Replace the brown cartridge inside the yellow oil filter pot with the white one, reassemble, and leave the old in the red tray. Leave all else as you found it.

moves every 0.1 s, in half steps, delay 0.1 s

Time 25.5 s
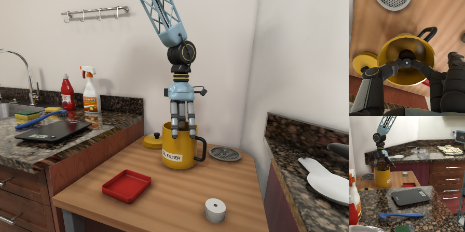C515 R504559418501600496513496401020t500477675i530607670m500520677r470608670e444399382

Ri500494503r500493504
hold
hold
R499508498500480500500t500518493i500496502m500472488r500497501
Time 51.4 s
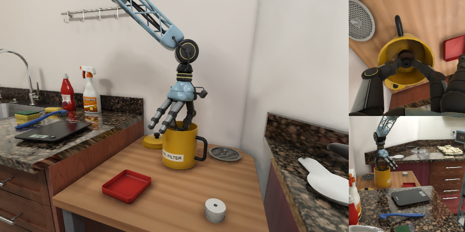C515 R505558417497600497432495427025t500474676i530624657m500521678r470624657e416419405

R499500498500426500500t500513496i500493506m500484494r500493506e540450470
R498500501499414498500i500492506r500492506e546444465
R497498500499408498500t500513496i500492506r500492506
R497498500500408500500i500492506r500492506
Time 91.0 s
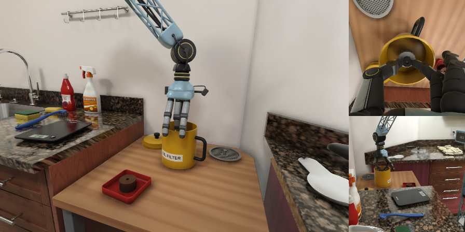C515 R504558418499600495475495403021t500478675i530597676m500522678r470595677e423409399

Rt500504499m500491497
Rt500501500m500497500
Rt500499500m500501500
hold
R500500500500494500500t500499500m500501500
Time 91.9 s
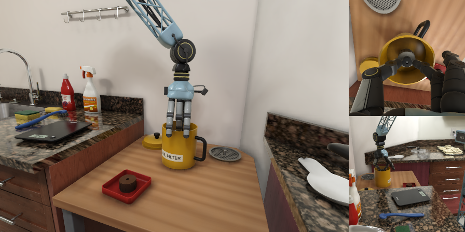C515 R504558418500600495495495400028t500474676i530597676m500525678r470595677e425407398

R500498500500412500500t500497500i500516491r500516491e530472474
R500498500500406500500i500520487r500521487
R499500498500406500500t500498500i500516489r500521486
R499500498500406500500i500513490r500515489
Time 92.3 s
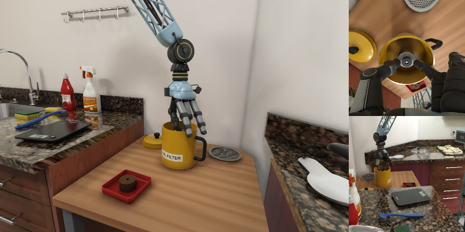C515 R504558418503600496558495419033t500471676i530613667m500528678r470612667e430402393

R499500498500404500500i500508493r500509493
R500498497500402500500i500505495r500504496
R500498497500402500500i500503497r500502498
R500500500500400500500i500503497r500502498
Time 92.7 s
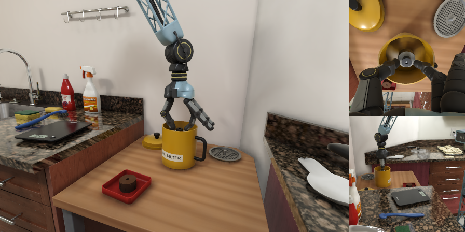C515 R504558418505600499598495480034t500470676i530620661m500528678r470622659e438397386

R500500500500400500500i500503497r500505496
R500500497500398500500i500503497
R500500497500398500500i500503497r500502498
R500500497500398500500i500506495
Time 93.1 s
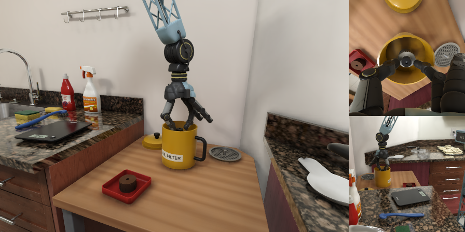C515 R504558418504600503578495562034t500470676i530618663m500528678r470625656e450394374

R500500497500396500500
R502500499500396500500i500505496
R502500499500398500500i500503497
R502500499498398501500
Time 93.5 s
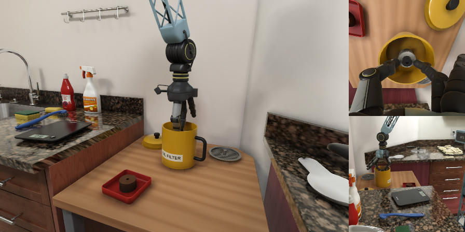C515 R504558418501600505510495599034t500470676i530623658m500528678r470625657e460394363

R502500499498398501500
R500500500500400500500
R500500500500402500500
R500500500500402500500
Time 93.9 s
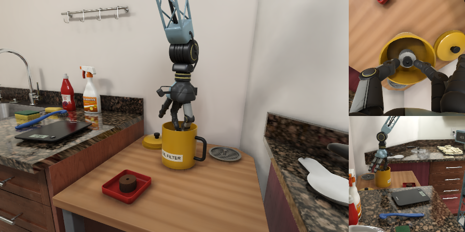C515 R504558418498600504445496583034t500470676i530624657m500528678r470625657e467397355

R500502500500402500500e534528457
R500500500500404500500
R502500499498406501500
R500500500498406501500
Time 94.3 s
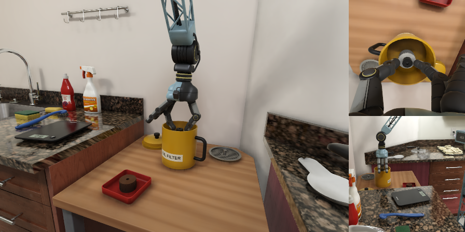C515 R504558418496600501403496524034t500470676i530624657m500528678r470625657e474403346

R497502500500406500500e528534462
R497502500500404500500e542558439
R499500498500402500500e549578420
R500502500500400500500e545592418
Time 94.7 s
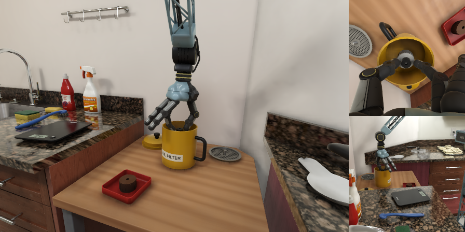C515 R504558418496600497412495452034t500470676i530624657m500528678r470625657e480411337

R500502500500402500500e538602425
R500500500500418500500e525588438
R500500500500456500500e512552471
R497502500500488500500
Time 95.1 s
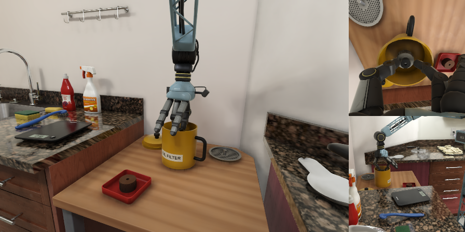C515 R504558418498600496460495408034t500470676i530624657m500528678r470625657e489431321

hold
hold
R497498503t500502500m500497500
R495498507t500504500m500495500
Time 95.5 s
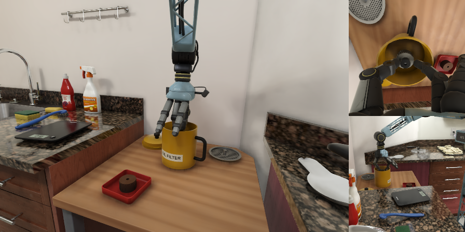C515 R504558418498600496462495408034t500470676i530624657m500527678r470625657e489433320

Rm500495500
Rt500504500m500495500
R500500500500508500500t500504500m500495500
R500500500500518500500t500500501m500499500
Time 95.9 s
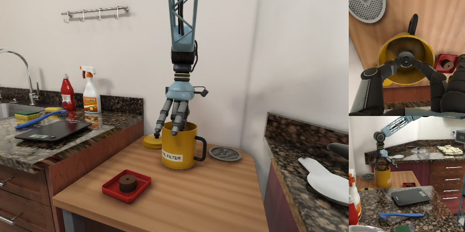C515 R503558418498600496459495409026t500473676i530624657m500523679r470625657e489433321

R500500500500536500500t500504499i500498502m500493498r500498502
R499502498500554500500t500508497i500493506m500486495r500493506
R499502498500572500500t500512496m500482493r500493506e492462521
R499502498500588500500i500492506r500493506e478422548
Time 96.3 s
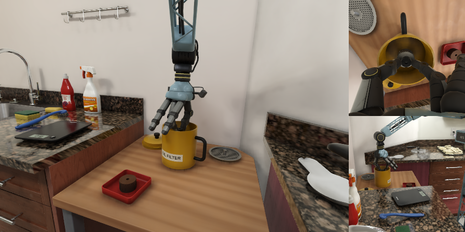C515 R503559418496600497428495431023t500474676i530620661m500521678r470620661e488429323

R499502498500596500500t500512496i500492506m500483494r500492506e464402571
R499502498500600500500i500492506r500492506e452400582
R502500499500602500500i500492505r500492506e451420580
R502500499500598500500i500492505r500492505e461446558
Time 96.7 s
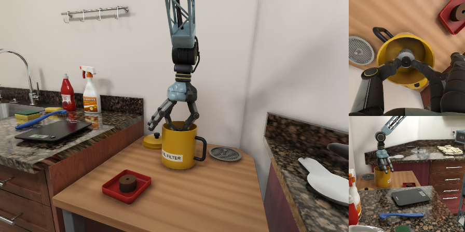C515 R503559418496600500401495490023t500474676i530612667m500520678r470612667e481413336

R500500497501596502500t500512496i500492505
R502502496501594502500i500492505r500497502
R500502497500594500500i500492505r500496502
R497500497500594500500i500494503m500482493r500495503
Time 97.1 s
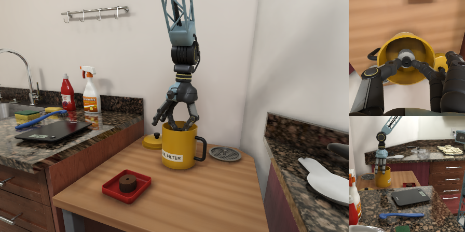C515 R504559418496600503420495559023t500475675i530602673m500521678r470606671e475404345

R497500497500594500500r500497502
R497502497498596501500r500497501
R497502497498598501500i500498501r500499500
R497500497500600500500
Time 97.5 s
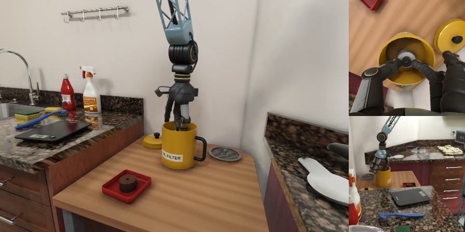C515 R504559418499600505480495598023t500475675i530597675m500522678r470601674e468398354

R496500498500602500500i500498501r500497501
R497502500500602500500
R497502500498604501500r500495502
R497500500498604501500
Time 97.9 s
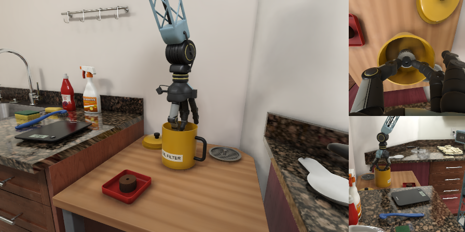C515 R504559418503600504555495583023t500475675i530596676m500522678r470598675e459395364

R497500500500606500500
R497500500500606500500
R498500501500606500500
R498502501500604500500e457514548
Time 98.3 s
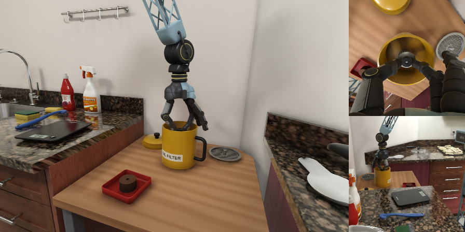C515 R504559418504600501598496517023t500475675i530596676m500521678r470596676e448394376

R498502501500602500500
R498500501500602500500
R500500503500602500500
R501500502500600500500
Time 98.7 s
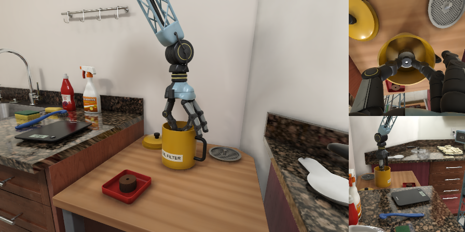C515 R504559418504600498581496442023t500475675i530596676m500521678r470596676e439397385

R500500500500598500500
R500500500500598500500
R501500502500598500500
R503500500500596500500
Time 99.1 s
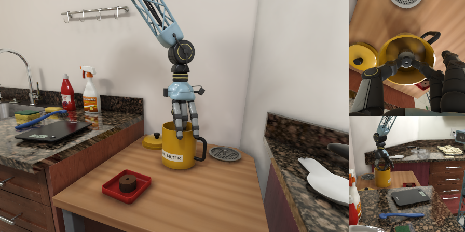C515 R504559418501600496510496401023t500475675i530596676m500521678r470596676e429404395

R502500499500576500500
R502500499500538500500
hold
hold
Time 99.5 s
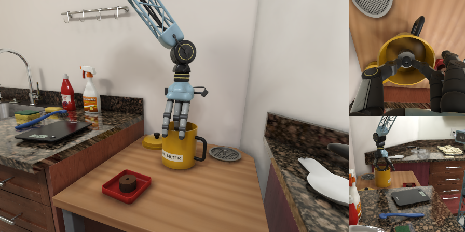C515 R504559418499600496474496403023t500475675i530596676m500521678r470596676e427407397

R502500499500498500500t500509497i500499500m500485495r500499500
Rt500503499m500494498
Rt500499500i500501500m500501500r500501500
Ri500501500r500501500
R500500500500492500500t500499500m500501500
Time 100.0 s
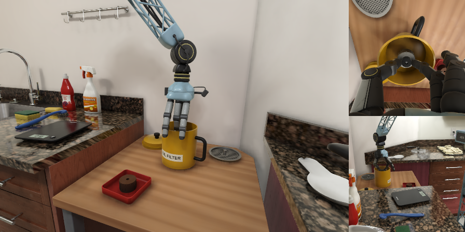C515 R504559418499600496475496403026t500474676i530596676m500523678r470596676e427407397

R500500500500482500500
R500500500500464500500t500497500m500502500
R500498500500446500500t500496500m500504500
R497498500500428500500m500503500
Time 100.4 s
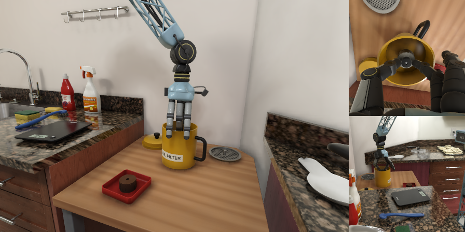C515 R504559418500600496495496400029t500472676i530596676m500524678r470596676e428406396

R499500498499412498500t500498500i500512493m500503500r500512494
R499500498499404498500i500520488r500518489
R498498501500402500500i500520487r500519489
R499498498500402500500i500516489r500516489e540472460
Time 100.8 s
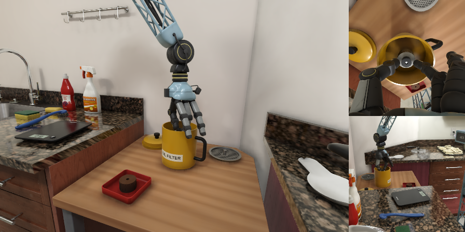C515 R504559418503600496559495419035t500470676i530609669m500527678r470608669e432401392

R499498498500402500500i500511491r500512491
R500498500500402500500r500507494
R500500500500400500500i500503497r500505496
R500500500500398500500i500505496
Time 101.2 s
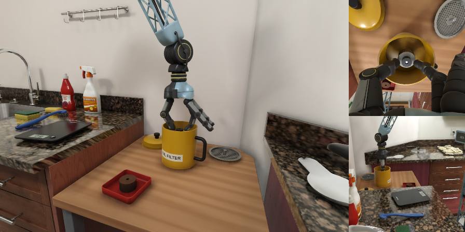C515 R504559418505600499598495482035t500470676i530620661m500528678r470622659e441396383

R500498497500396500500i500505496
R500500497500396500500i500505496
R500500497498398501500
R500500500498398501500
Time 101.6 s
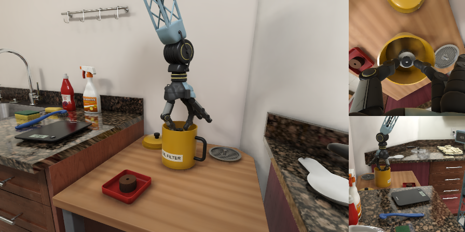C515 R504559418504600503581495558035t500470676i530624657m500528678r470624657e451394373

R502498499500398500500
R500500497500398500500
R500500497500398500500
R500500500500400500500
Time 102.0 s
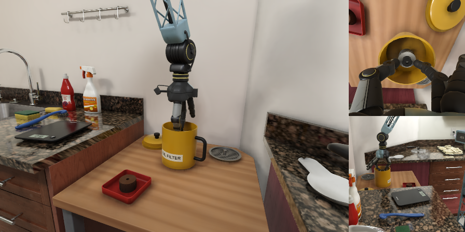C515 R504559418501600504516495599035t500470676i530625657m500528678r470624657e460395362

R500500500498402501500e545522445
R501500502498402501500
R503500500501404502500
R500500500501406502500
